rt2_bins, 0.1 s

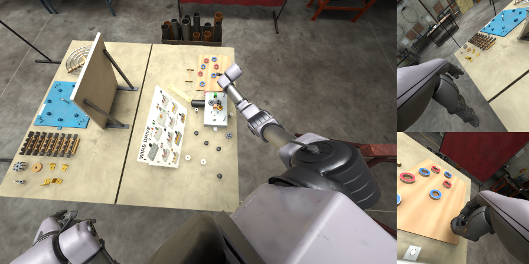R 537 -596 85, 1 -1 -100, 55 -83 1, 16, tips 15 32 124, 22 62 125, 5 65 125, -11 40 61, -27 38 56. L 380 394 288, 0 0 -100, -78 -63 0, 96, tips 15 12 123, 26 -105 124, 5 -106 125, -16 -106 122, -40 -102 103. Base. Camera 199 -34 842, 24 -21 -95, -66 -75 0

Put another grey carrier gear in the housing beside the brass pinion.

0 121 139 142 128 130 124 253 128 130 127 128 127 128 128 128 128 128 129 127 128 129 128 128 128 128 128 128 128 0 128 128 128 128 128 128 128 128 128 128 128 128 128 128 128 128 128 128
